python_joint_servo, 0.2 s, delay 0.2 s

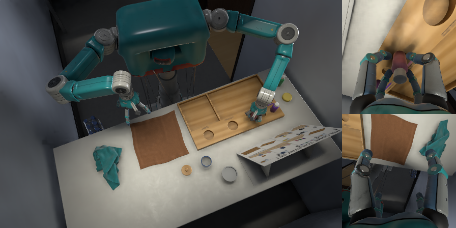R joints 80 59 -51 119 -77 105 14, 371 -201 361, 1 1 -100, -43 -90 -1, 126, tips 0 -73 123, 72 0 123, 0 72 123, -72 0 123. L joints 57 78 -85 102 -97 58 -52, 400 423 68, 0 -1 -100, 0 -100 1, 46, tips 0 29 123, 29 0 123, 0 -30 123, -30 0 123. Torso joints 542. Base. Camera 922 -73 1355, -44 3 -90, 19 98 -6
right.servo_j([1.403, 1.033, -0.885, 2.076, -1.335, 1.828, 0.244])
right.gripper.move(0.126)
right.move_thumb(0.000, -0.073, 0.123)
right.move_index(0.072, 0.000, 0.123)
right.move_middle(0.000, 0.072, 0.123)
right.move_ring(-0.072, 0.000, 0.123)
left.servo_j([0.998, 1.353, -1.488, 1.772, -1.686, 1.019, -0.911])
left.gripper.move(0.046)
left.move_thumb(0.000, 0.029, 0.123)
left.move_index(0.029, 0.000, 0.123)
left.move_middle(0.000, -0.030, 0.123)
left.move_ring(-0.030, 0.000, 0.123)
torso.move(0.542)
base.move(0.000, 0.000, 0.000)

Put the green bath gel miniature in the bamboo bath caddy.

left.servo_j([1.030, 1.403, -1.466, 1.818, -1.652, 1.064, -0.919])
left.gripper.move(0.051)
left.move_thumb(0.000, 0.032, 0.123)
left.move_index(0.032, 0.000, 0.123)
left.move_middle(0.000, -0.032, 0.123)
left.move_ring(-0.032, 0.000, 0.123)
